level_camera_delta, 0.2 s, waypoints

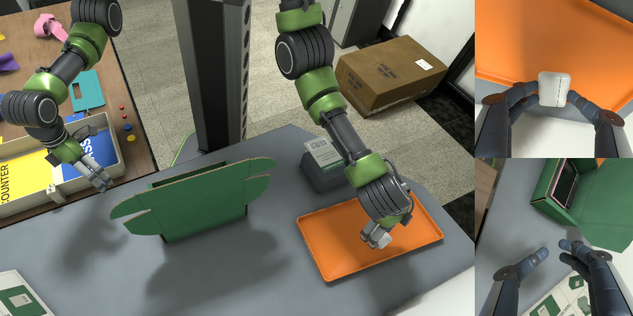R -340 670 363, 54 75 -38, 61 -66 -44, 15, tips 0 -16 146, 12 16 147, -12 15 146. L 360 747 261, 10 98 -16, 84 0 55, 41, tips 0 28 145, 12 -30 146, -12 -30 147. Base. Camera 821, 0 84 55, 100 0 0

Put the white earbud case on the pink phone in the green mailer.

R500500500500500500501t500500501i500500500m500501501 L499494501500500500485t500486496i500512498m500514496 B500500500
